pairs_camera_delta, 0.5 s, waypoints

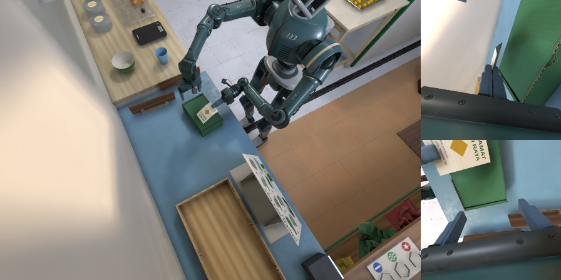R -107 -256 1099, -2 37 93, -83 51 -22, 96. L 19 -192 1136, -81 59 3, 21 23 95, 0. Base. Camera 1129, 0 -37 -93

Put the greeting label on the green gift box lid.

R: position x=+0 y=+0 z=+0 rotation rx=-0.5 ry=+0.2 rz=-0.1 | L: position x=-64 y=-34 z=+17 rotation rx=+0.0 ry=+0.2 rz=+0.5 grip=+1 | base forward=+0 left=+0 turn_left=+0.0
